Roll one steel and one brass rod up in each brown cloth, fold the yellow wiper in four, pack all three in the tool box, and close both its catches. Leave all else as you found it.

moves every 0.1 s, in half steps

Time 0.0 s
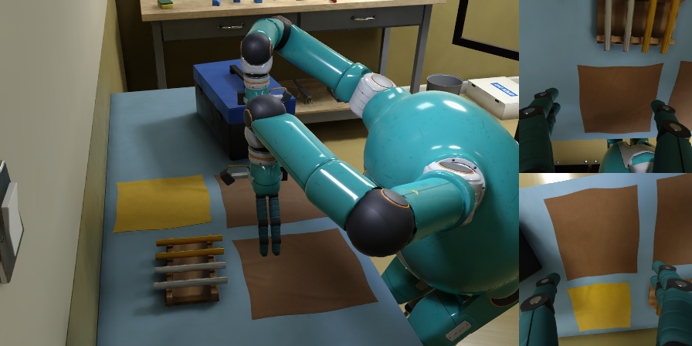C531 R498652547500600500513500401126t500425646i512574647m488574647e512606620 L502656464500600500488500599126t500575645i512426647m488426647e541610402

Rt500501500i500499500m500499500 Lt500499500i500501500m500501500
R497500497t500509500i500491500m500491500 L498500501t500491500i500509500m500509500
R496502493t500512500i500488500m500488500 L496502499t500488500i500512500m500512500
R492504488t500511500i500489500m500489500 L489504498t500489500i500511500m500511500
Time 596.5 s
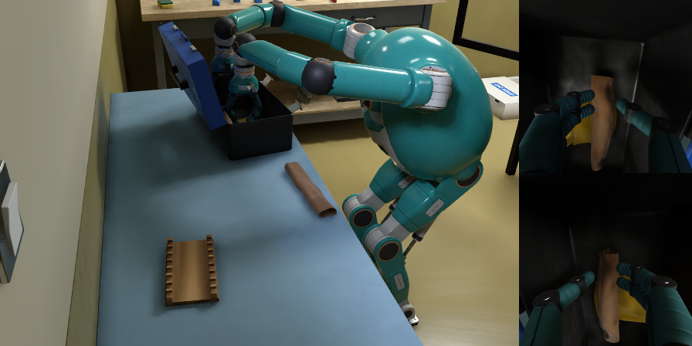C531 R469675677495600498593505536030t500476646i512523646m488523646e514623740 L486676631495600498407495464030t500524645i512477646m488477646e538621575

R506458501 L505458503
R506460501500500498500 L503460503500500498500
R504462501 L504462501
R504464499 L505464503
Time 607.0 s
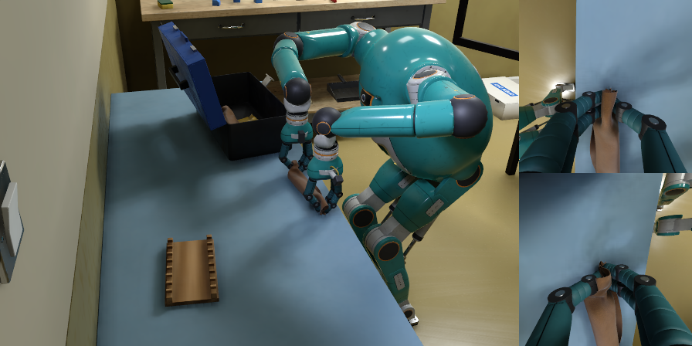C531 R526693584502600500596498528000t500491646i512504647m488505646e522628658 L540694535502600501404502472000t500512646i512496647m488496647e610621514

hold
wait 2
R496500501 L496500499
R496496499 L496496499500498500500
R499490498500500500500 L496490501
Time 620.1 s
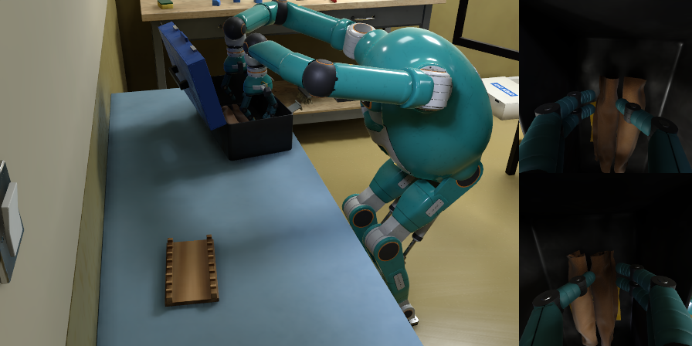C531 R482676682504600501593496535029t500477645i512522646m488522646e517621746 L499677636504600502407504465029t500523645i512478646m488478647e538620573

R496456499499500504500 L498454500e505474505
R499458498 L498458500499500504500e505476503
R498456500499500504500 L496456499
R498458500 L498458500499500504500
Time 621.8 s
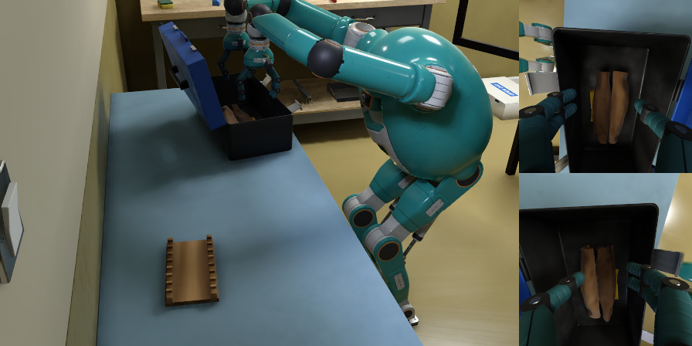C531 R481659683501600499593500536059t500462645i512537646m488537646e519616747 L498658635497600499406497465083t500551646i512451647m488451647e541609574

R503480511496500499500 L503462497498504510500t500513500i500487499
R505478514496500499500 L503456495498504510500t500508499
R506476516495500497500 L501450494495504511500t500504500
R506472516495498497500 L501446494495506513500t500501500i500499500m500499500
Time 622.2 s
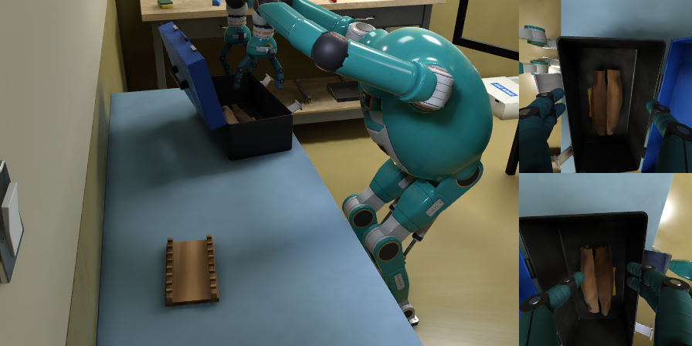C531 R482654686502600495593500536060t500461645i512538646m488538646e521615749 L498648634489599497406488469118t500568645i512434646m488434646e544603573

R508474518494498499500 L501442494495506513500
R512478519494498499500 L498440491497506514500
R517484523494500499500 L492440492496506517500
R520490526494500499500 L484442492495506519500
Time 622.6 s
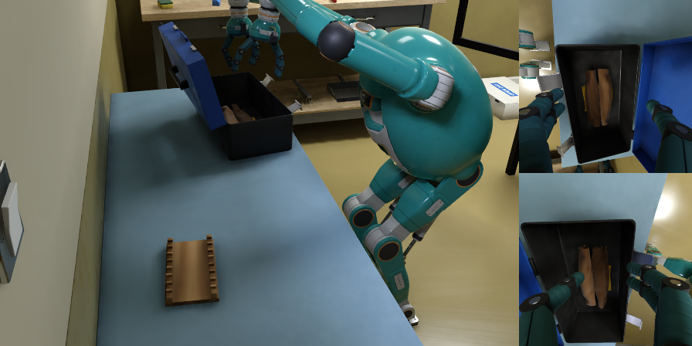C531 R485649690503600491593501537060t500461645i512538646m488538646e524614753 L497635632478597494406477474118t500568646i512433646m488433646e547597573

R524494527494500499500 L480442491495506521500
R526496527494500499500 L478444490494508523500
R527496525492500500500 L476444490494508523500
R526496527492500500500 L476444490495506521500
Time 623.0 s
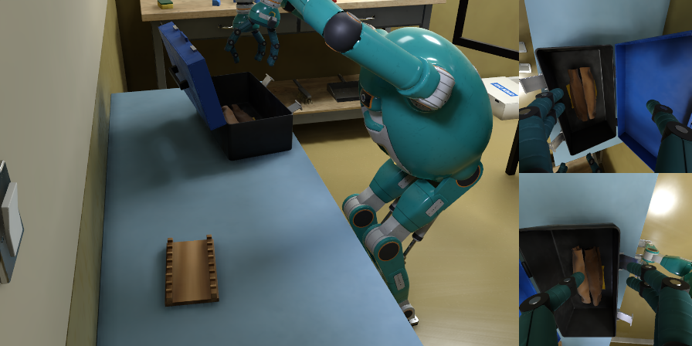C531 R490648696503599486593502537060t500461645i512538646m488538646e531614761 L492623630462592492410461480118t500568646i512433646m488433646e551591573

R526496527494498499500 L476446490495506521500
R526496527494498499500 L472452489496506524500
R527494525494500499500 L461470490497506520500
R526494527494500499500 L452488492496504517500
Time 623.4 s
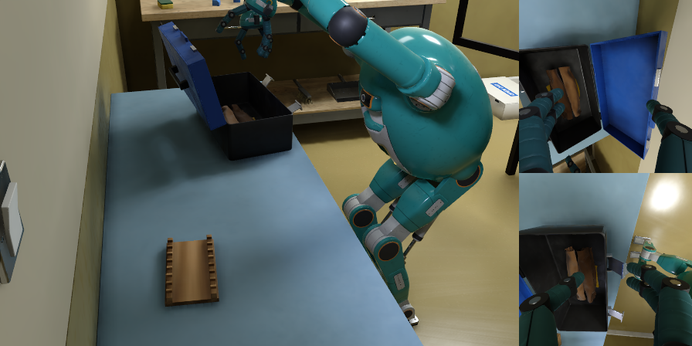C531 R496647701504598481593504538060t500461645i512538646m488538646e538614767 L485613628447585491417447485118t500568646i512433646m488433646e553589573

R524496527494500500500 L444502494496504516500
R524498527492500500500 L439508495498502516500
R525496525494500499500 L440510493499502514500
R525496525494500499500 L444510494499502514500
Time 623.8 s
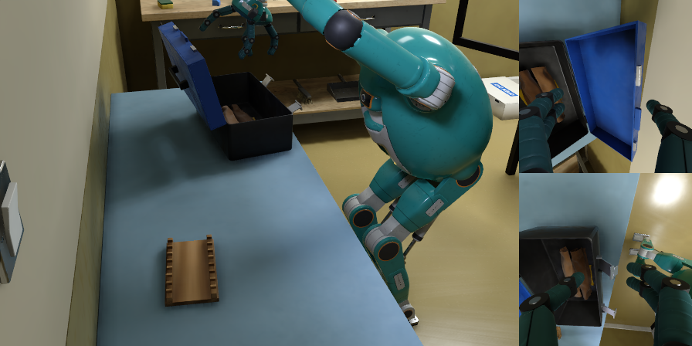C531 R502646707504597476593505537060t500461645i512538646m488538646e546614773 L472614626439578491423438488118t500568646i512433646m488433646e550592574

R523496524494500499500 L448512495499502510500
R521496524494500499500 L451514498499502506500
R519498521496498499500 L453514498
R520498519496498499500 L454516501
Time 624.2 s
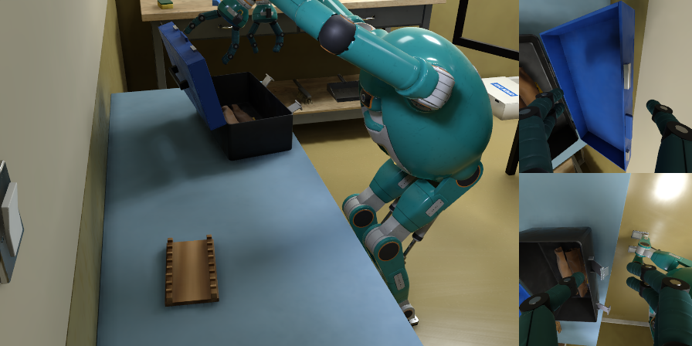C531 R506645712505596473592506538060t500461645i512538646m488538646e554614777 L461616626435575491425434490118t500568646i512433646m488433646e547595578

R518496519496500501500 L457516499500500498500
R516496517494500500500 L463516501
R516498517 L467514502
R515498516496500499500 L469516500500500498500
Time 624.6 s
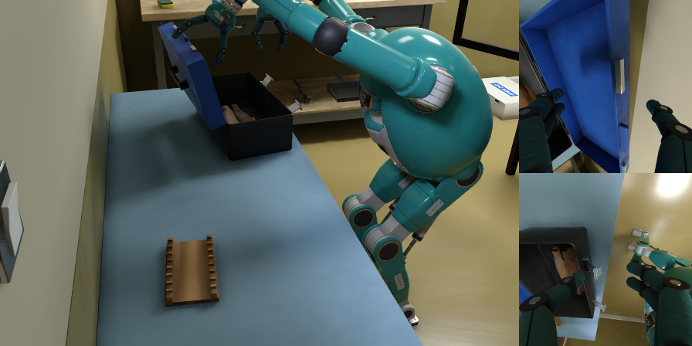C531 R510645715504595469592508537060t500461645i512538646m488538646e560614780 L453620626436576491425435490118t500568646i512433646m488433646e544598584

R513498514 L473518501
R511498513498500500500 L479518503500500498500
R512498511498500500500 L485518502500500498500
R512498511496500499500e515506506 L488520505
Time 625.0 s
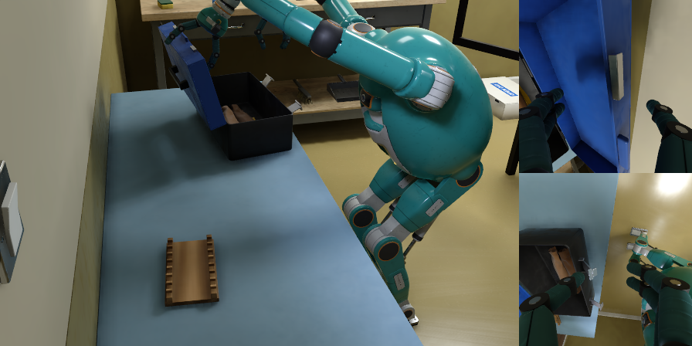C531 R513644718505594467592508537060t500461645i512538646m488538646e565614781 L448624626437578491423437489118t500568646i512433646m488433646e542601589

R508500508e511506505 L489518503500500498500
R506500508e509504504 L491514504
R507500506498500500500 L493512504500500498500
R505498505 L495510503
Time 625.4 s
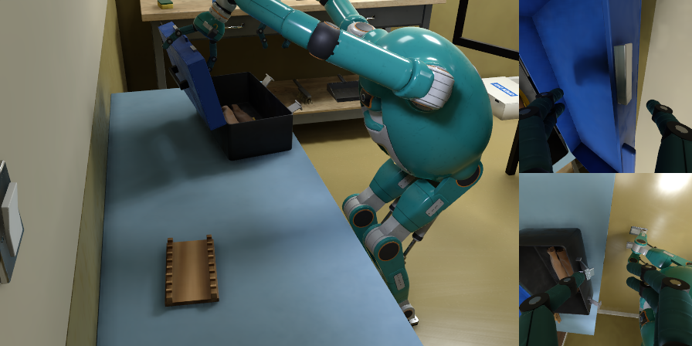C531 R514644720505594466592509537060t500461645i512538646m488538646e567615782 L446627627438578491422438489118t500568646i512433646m488433646e541603591

R503500505 L496510501
R503500503 L496506501
hold
hold
